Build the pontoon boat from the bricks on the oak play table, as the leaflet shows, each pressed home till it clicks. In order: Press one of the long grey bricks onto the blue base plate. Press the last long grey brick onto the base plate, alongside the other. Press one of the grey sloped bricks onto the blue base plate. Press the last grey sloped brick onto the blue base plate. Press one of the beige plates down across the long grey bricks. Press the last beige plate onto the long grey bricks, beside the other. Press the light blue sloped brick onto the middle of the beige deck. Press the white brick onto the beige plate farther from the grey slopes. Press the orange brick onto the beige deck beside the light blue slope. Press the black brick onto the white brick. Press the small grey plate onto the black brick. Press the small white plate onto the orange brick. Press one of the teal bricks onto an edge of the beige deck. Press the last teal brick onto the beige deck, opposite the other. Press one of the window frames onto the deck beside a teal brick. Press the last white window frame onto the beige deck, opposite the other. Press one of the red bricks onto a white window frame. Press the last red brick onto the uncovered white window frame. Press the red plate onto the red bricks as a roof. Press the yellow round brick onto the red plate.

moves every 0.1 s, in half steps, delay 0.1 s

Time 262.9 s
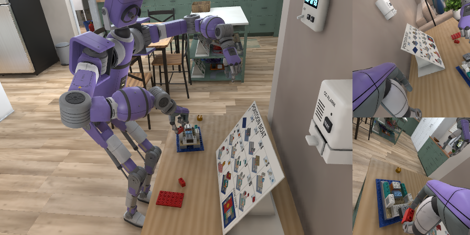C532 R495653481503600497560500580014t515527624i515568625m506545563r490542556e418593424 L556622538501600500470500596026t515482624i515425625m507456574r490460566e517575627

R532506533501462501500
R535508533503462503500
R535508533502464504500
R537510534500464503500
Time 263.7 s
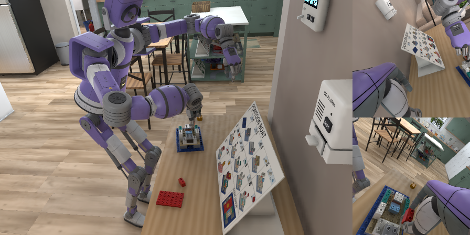C532 R511658496500600500506500600014t515527624i515568625m506545563r490542556e448599435 L557622538501600500470500596026t515482624i515425625m507456574r490460566e517575627

R525528523499474501500
R512530511
R501526501
hold
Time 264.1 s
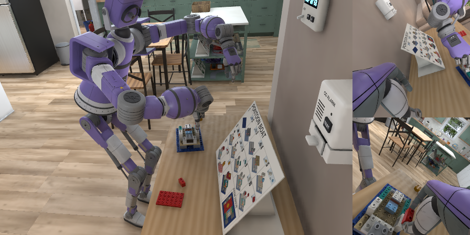C532 R513663499499600499497501600014t515527624i515568625m506545563r490542556e455603440 L557622538501600500470500596026t515482624i515425625m507456574r490460566e517576627

hold
hold
R503502500
R503506500
R501506501503500500500
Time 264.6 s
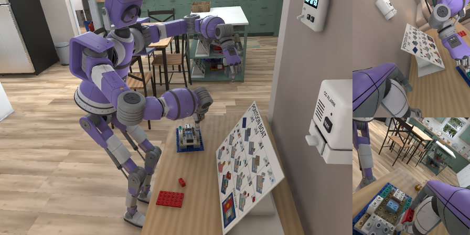C532 R513664498499600499498501600014t515527624i515568625m506545563r490542556e455603440 L557622538501600500470500596026t515482624i515425625m507456574r490460566e517576627

R500506500
R500506500
R500508500
R500510500t503517495r500501499
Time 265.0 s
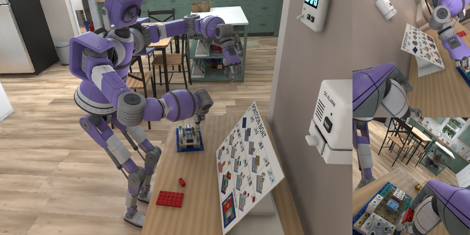C532 R513665499499600500498500600014t515527624i515568625m506545563r490542556e454604441 L557622538501600500470500596026t515482624i515425625m507456574r490460566e517576627

R500510500
R500514500
R499514499
R499512499
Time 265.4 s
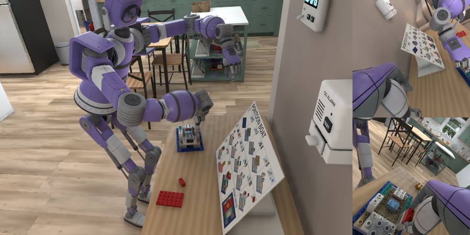C532 R514666499500600500498500600014t516527624i515567625m506545563r490543556e454605441 L556622538501600500470500596026t515482624i515425625m507456574r490460566e517576627

hold
hold
R499504499
R500500500t501513497i501487497
R500500500t500504499i500496499
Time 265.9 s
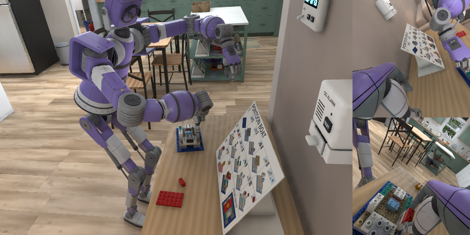C532 R513666499499600500497500600015t515526624i515568625m506545563r490543556e454605441 L557622538501600500470500596026t515482624i515425625m507456574r490460566e517576627

Rt500499500i500501500
Rt500499500
Rt501499500i501501500
Rt500498500i500502500
Rt500495500i500505500m500500502r500499502
Rt500495500i500505500m500499505r500499505
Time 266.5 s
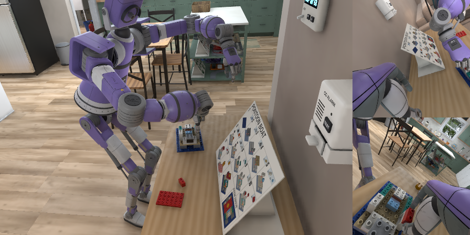C532 R513666499499600500498500600021t515523624i515572625m506545563r490543556e454605441 L557622538501600500470500596026t515482624i515425625m507456574r490460566e517576627

Rt500496500m500498507r500499505
Ri500501500m500499507r500499505
Rm500500506r500499505
Rr500499504
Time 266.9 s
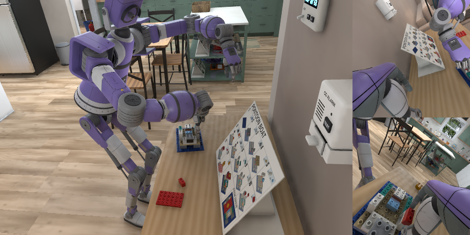C532 R513666499499600500498500600025t515519624i515575625m506543572r490541563e454605441 L557622538501600500470500596026t515482624i515425625m507456574r490460566e517576627

Rr500499503
hold
hold
R500480500
R500458494t500497500i500502500
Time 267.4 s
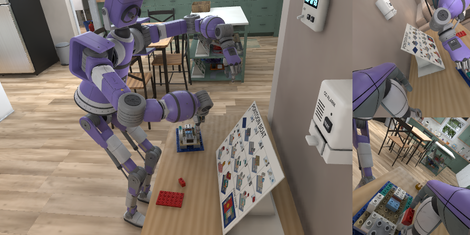C532 R513665499499600500498500600025t515519624i515575625m506543574r490540566e454604441 L557622538501600500470500596026t515482624i515425625m507456574r490460566e517576627

R496442469500502497500e484466477
R491442440500500492500e465464465
R487460411500498489500e447472460
R482490399501494487500e441490464
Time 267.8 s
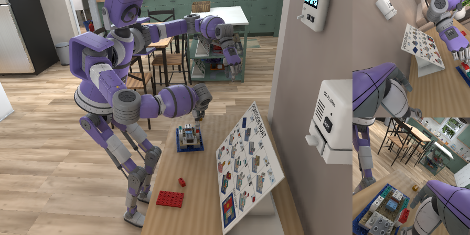C532 R512654490504600500498500600029t515516624i515577625m506544574r490540566e447598434 L557622538501600500470500596026t515482624i515425625m507456574r490460566e517575627

R482514399501490487500e448500474
R481530403500488489500e454506482
R479540410500486492500e464508489
R478540415501484493500e474508493
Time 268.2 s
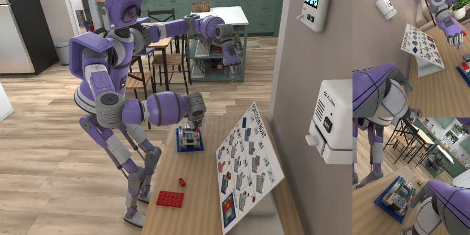C532 R508659466513599501489500599029t515516624i515577625m506544574r490540566e437599430 L557622538501600500470500596026t515482624i515425625m507456574r490460566e517575627

R475538415500482497500
R471534411497478503500
R464530409496474510500
R461524412495470514500
